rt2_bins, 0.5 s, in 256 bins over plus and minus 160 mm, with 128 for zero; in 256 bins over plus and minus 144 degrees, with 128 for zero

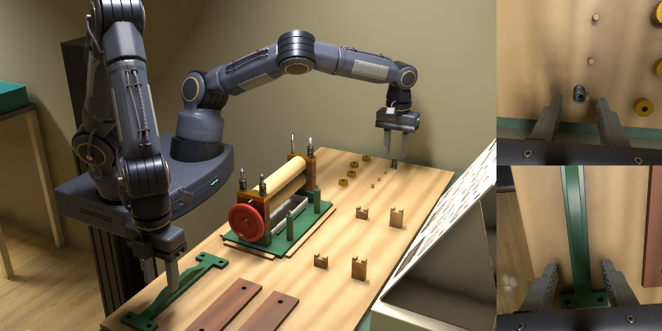R 376 -384 67, 0 0 -100, 100 0 0, 49. L 569 412 67, 0 0 -100, -100 0 0, 36. Base. Camera 995 -989 691, -50 76 -42, 84 54 -5

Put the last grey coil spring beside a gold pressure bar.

0 128 128 128 128 128 128 141 128 129 109 128 128 128 171 128 128 128
